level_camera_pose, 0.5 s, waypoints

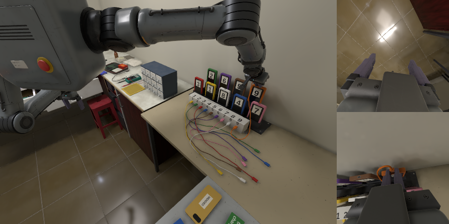R 474 429 756, 55 71 44, 62 0 -78, 11. L -661 587 841, 0 100 0, 98 0 -19, 94. Base. Camera 672, -3 62 78, 100 5 0
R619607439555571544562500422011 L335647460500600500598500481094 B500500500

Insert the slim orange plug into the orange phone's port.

R617612438552574542563499422000 L334647460
